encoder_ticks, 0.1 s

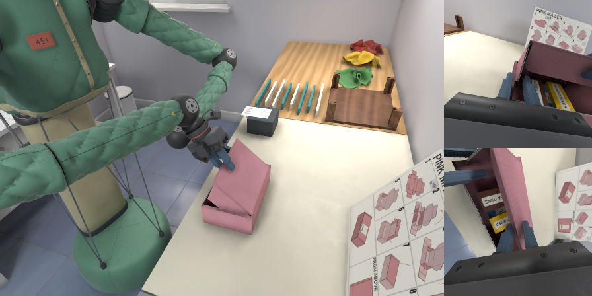R joints 76 26 -98 112 39 -74 -10, 727 81 151, 53 15 -83, 80 22 56, 21. L joints 40 46 -83 122 -34 -91 99, 674 194 94, 94 28 -20, 29 -96 2, 22. Torso joints 784. Base. Camera 1113 -410 699, -50 62 -61, 80 59 -6
2912,2342,939,3324,2492,1207,1933,21,2501,2574,1100,3434,1663,1007,3174,22,784,0,0,2048

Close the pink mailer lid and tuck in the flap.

2907,2344,934,3330,2468,1207,1943,20,2508,2585,1140,3487,1818,997,3129,22,784,0,0,2048
